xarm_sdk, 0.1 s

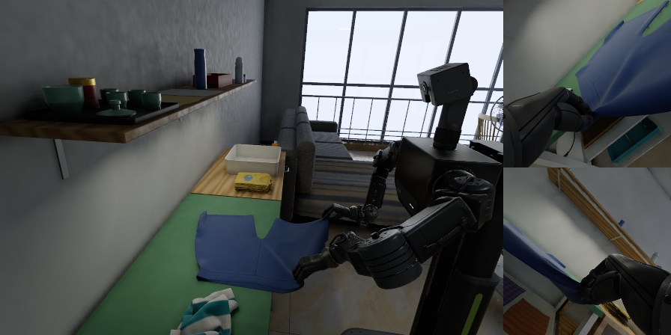R 336 -277 827, 77 -1 -64, 64 -1 77, 0, tips 12 32 105, 19 43 106, 4 42 106, -10 38 103, -23 40 92. L 441 141 827, 17 0 -99, -99 0 -17, 0, tips 13 -45 102, 18 -55 106, 4 -55 104, -11 -49 102, -23 -51 92. Base. Camera 514 910 1500, 14 -93 -35, -99 -15 2
right.set_servo_cartesian([336.5, -276.9, 827.4, 130.0, -0.1, 89.5])
right.set_gripper_position(0)
right.move_thumb(11.8, 32.5, 105.0)
right.move_index(18.8, 42.5, 105.7)
right.move_middle(3.6, 42.4, 106.2)
right.move_ring(-10.4, 38.2, 102.5)
right.move_little(-22.7, 39.7, 92.2)
left.set_servo_cartesian([441.1, 141.4, 827.2, -170.1, 0.0, -90.1])
left.set_gripper_position(0)
left.move_thumb(13.4, -45.2, 101.8)
left.move_index(18.0, -55.2, 106.1)
left.move_middle(4.0, -55.0, 103.9)
left.move_ring(-10.8, -49.2, 101.9)
left.move_little(-22.8, -51.4, 92.1)
base.move(0.0, 0.0, 0.0)

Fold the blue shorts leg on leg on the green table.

right.set_servo_cartesian([338.6, -276.9, 832.6, 130.7, 0.1, 89.5])
right.set_gripper_position(3)
right.move_thumb(20.5, 76.8, 72.8)
right.move_index(13.8, 15.7, 89.7)
right.move_middle(5.2, 27.4, 96.5)
right.move_ring(-10.4, 38.1, 102.5)
left.set_servo_cartesian([442.5, 141.9, 829.7, -170.2, 0.0, -90.1])
left.move_thumb(19.3, -77.9, 75.7)
left.move_index(16.4, -27.0, 93.7)
left.move_middle(4.2, -46.5, 99.9)
left.move_ring(-10.8, -49.1, 101.9)
left.move_little(-22.7, -51.4, 92.1)
base.move(0.2, 0.0, 0.0)
